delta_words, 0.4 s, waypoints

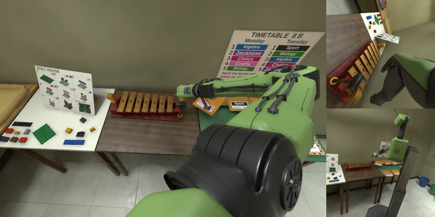R 108 621 566, 3 79 61, -100 -1 6, 48, tips 15 4 125, 15 90 126, 6 44 74, -10 40 65. Base. Head -46 53. Camera 885, 0 80 61, 100 0 0

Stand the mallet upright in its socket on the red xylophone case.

R right 1 up 4 near 1 tipaway 1 open 1t500500500i500500500m500500500r500501499 B500500499 E501500
